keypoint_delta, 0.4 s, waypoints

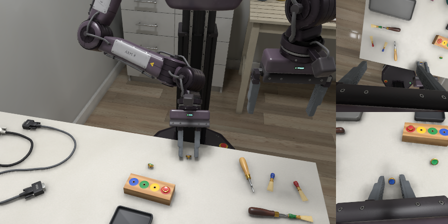R 60 593 558, -3 76 -65, -100 0 4, 33. L 232 356 461, 0 100 0, -100 0 6, 110. Camera 610, 0 62 78, 100 0 0

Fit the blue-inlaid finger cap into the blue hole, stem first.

R500500500470500501530500499 L500500500500500500500500500
